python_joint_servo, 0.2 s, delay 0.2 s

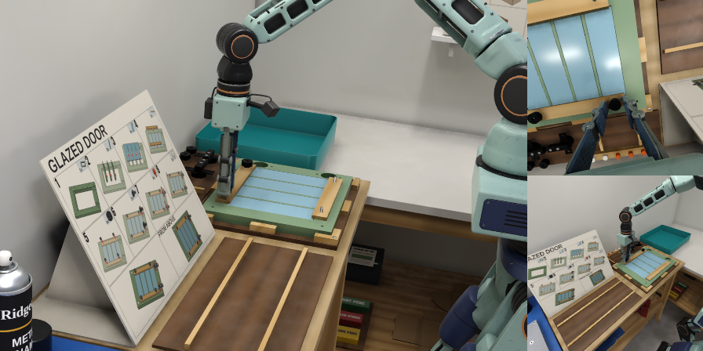R joints 27 53 45 91 -43 55 -152, 575 31 908, 0 0 -100, -8 100 0, 34. Torso joints 392. Base. Camera 198 1592 1534, 18 -92 -35, -97 -22 9
arm.servo_j([0.465, 0.920, 0.787, 1.582, -0.751, 0.969, -2.650])
arm.gripper.move(0.034)
torso.move(0.392)
base.move(0.000, 0.000, 0.000)

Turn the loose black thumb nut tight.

arm.servo_j([0.415, 0.880, 0.695, 1.585, -0.659, 0.927, -2.270])
arm.gripper.move(0.018)
